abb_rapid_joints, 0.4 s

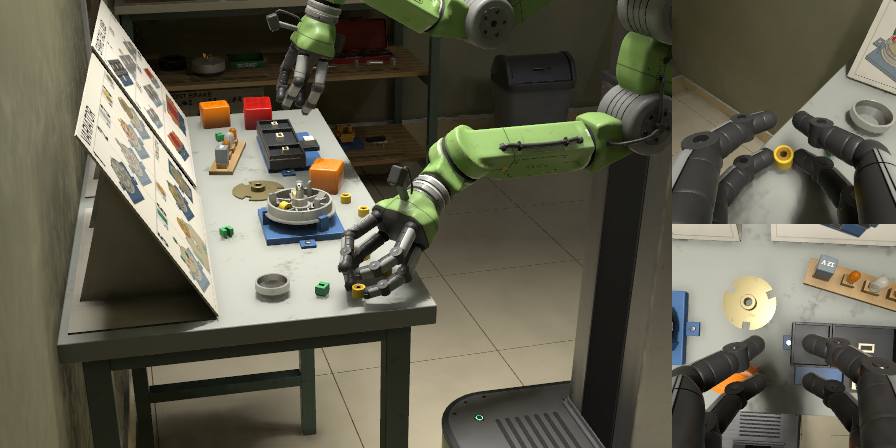R joints -11 -23 73 70 134 125 -128, 529 -117 141, 34 3 -94, 8 -100 0, 30, tips 18 -23 146, 18 23 147, -18 23 146, -18 -23 147. L joints 10 -25 20 97 126 44 -54, 518 378 38, 72 54 -42, 60 -80 0, 12, tips 18 14 146, 18 -14 147, -18 -15 148, -18 16 148. Torso joints 755. Base. Camera 748 1464 605, -17 -90 -40, -98 19 -1
T_ROB_R: MoveAbsJ [-11.4,-22.6,72.7,70.1,133.9,125.1,-127.7], vmax, fine, tool0;
T_ROB_R: g_MoveTo 29.5;
T_ROB_R: Set_thumb [18.4,-22.7,146.4];
T_ROB_R: Set_index [18.4,22.8,146.8];
T_ROB_R: Set_middle [-18.4,23.2,146.3];
T_ROB_R: Set_ring [-18.4,-23.2,146.9];
T_ROB_L: MoveAbsJ [9.7,-24.8,20.0,97.2,126.4,44.2,-53.6], vmax, fine, tool0;
T_ROB_L: g_MoveTo 11.6;
T_ROB_L: Set_thumb [18.4,13.9,146.4];
T_ROB_L: Set_index [18.4,-13.7,146.7];
T_ROB_L: Set_middle [-18.4,-15.5,147.5];
T_ROB_L: Set_ring [-18.4,15.7,147.6];
Set_torso [754.7];
Set_base [0.0,0.0,0.0];

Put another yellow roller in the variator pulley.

T_ROB_R: MoveAbsJ [-11.4,-22.4,72.7,69.9,133.9,125.0,-127.7], vmax, fine, tool0;
T_ROB_R: Set_thumb [18.4,-22.8,146.4];
T_ROB_R: Set_index [18.4,22.9,146.7];
T_ROB_R: Set_middle [-18.4,23.3,146.2];
T_ROB_R: Set_ring [-18.4,-23.3,146.8];
T_ROB_L: MoveAbsJ [10.1,-21.8,29.9,95.1,137.4,70.5,-74.1], vmax, fine, tool0;
T_ROB_L: g_MoveTo 11.8;
T_ROB_L: Set_thumb [18.4,14.0,146.2];
T_ROB_L: Set_index [18.4,-14.0,146.9];
T_ROB_L: Set_middle [-18.4,-11.3,146.4];
T_ROB_L: Set_ring [-18.4,11.6,145.7];
Set_base [-0.2,0.1,0.0];
